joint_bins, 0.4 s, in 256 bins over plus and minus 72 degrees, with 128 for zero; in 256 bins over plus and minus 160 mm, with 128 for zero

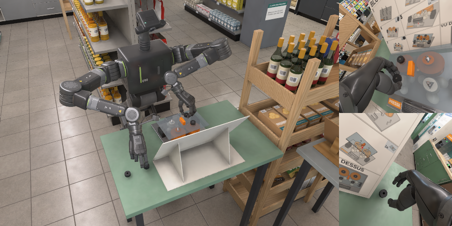R joints 111 51 -115 107 59 -66 80, 542 -258 67, 0 0 -100, 97 -25 0, 44, tips 15 17 124, 24 77 125, 6 77 125, -10 40 66, -21 39 59. L joints 120 18 -110 127 79 -95 140, 378 72 100, 0 0 -100, -83 -56 0, 21, tips 17 -29 124, 24 -64 125, 6 -65 125, -10 -41 64, -21 -39 58. Torso joints 259. Base. Camera 1319 -508 992, -70 35 -63, 46 89 -1

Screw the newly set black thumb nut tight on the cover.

128 128 128 128 128 128 128 118 128 128 128 128 128 128 128 128 128 128 128 128 128 128 128 126 159 125 141 101 172 49 15 127 130 129 128 128 129 128 127 129 128 128 125 128 127 126 128 128 128 128
